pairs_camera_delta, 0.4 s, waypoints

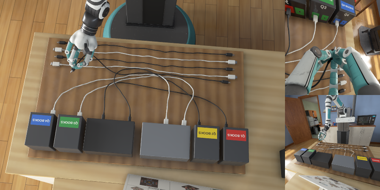R -263 -118 1349, -41 78 47, -66 -61 44, 6, tips 0 -10 144, 9 -3 143, 5 7 143, -4 13 145, -12 -8 145. Base. Camera 1412, 0 -31 -95

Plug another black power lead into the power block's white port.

position x=+86 y=+32 z=-4 rotation rx=-0.3 ry=-8.5 rz=-26.6 grip=-6 thumb thumb_x=+0 thumb_y=+9 thumb_z=-5 index index_x=-12 index_y=+4 index_z=-8 middle middle_x=-7 middle_y=-10 middle_z=-8 ring ring_x=+6 ring_y=-18 ring_z=-11 little little_x=+15 little_y=+11 little_z=-11 | base forward=+0 left=+0 turn_left=+0.0
